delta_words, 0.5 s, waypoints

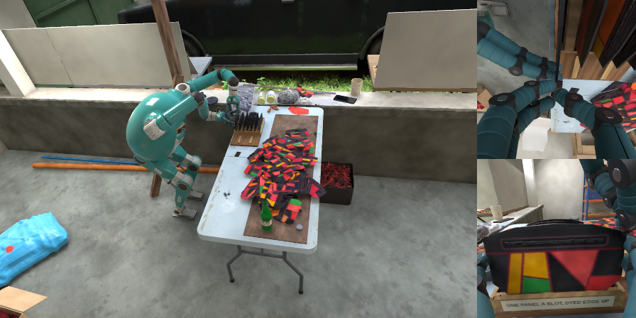R -153 1218 1834, 97 1 -24, -24 0 -97, 126, tips 0 -86 139, 12 82 142, -12 83 141. L -169 1168 1763, -11 87 -49, 97 -1 -23, 0, tips 0 6 144, 12 -9 146, -12 -9 146. Base. Camera 1312, -7 66 75, 99 11 0

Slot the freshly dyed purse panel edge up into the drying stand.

R right 3 up 11 tipaway 1t500528510i500483507m500472509 L right 7 up 57 away 10 tipaway 0 open 1t500477486i500518491m500518491 B500500500
